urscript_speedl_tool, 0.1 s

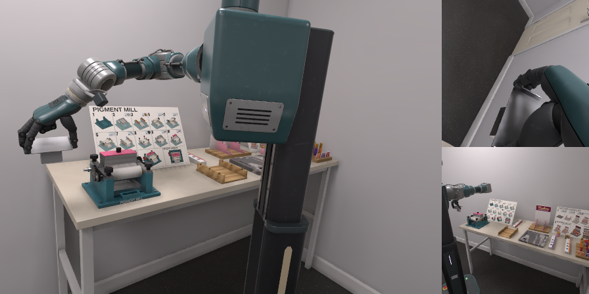R -429 206 691, -18 96 22, -77 1 -64, 91, tips 15 -4 124, 24 102 125, 6 102 125, -10 43 56, -22 41 51. Base. Camera 1213, 2 24 97, 100 -9 0

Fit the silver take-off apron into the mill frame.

speedl(in_tool([0.000, 0.000, 0.000, 0.00, 0.00, 0.00]), a=5)
rq_move(52)
set_thumb([0.000, 0.000, 0.000])
set_index([0.000, 0.000, 0.000])
set_middle([0.000, 0.000, 0.000])
set_ring([0.000, 0.000, 0.000])
set_little([0.000, 0.000, 0.000])
set_base([-0.280, -0.095, 0.01])
